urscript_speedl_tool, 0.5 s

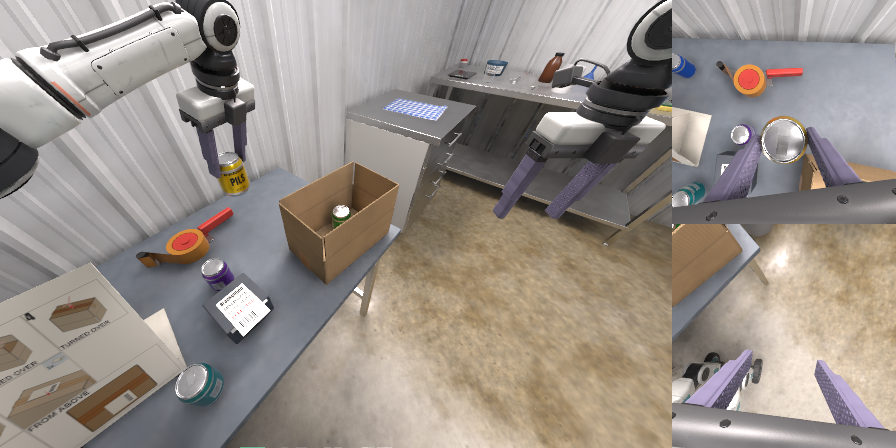R 358 281 310, 0 100 0, 100 0 0, 90. L -247 269 457, -28 95 15, 46 0 89, 65. Base. Head 0 46. Camera 1364, 0 72 70, 100 0 0

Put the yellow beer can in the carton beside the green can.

speedl(in_tool([-0.002, 0.004, -0.001, 0.00, 0.00, 0.00]), a=5) # right
rq_move(76) # right
speedl(in_tool([-0.003, 0.002, 0.000, 0.00, 0.00, 0.00]), a=5) # left
rq_move(145) # left
set_base([0.000, 0.000, -0.279])
set_head([0.00, 0.00])
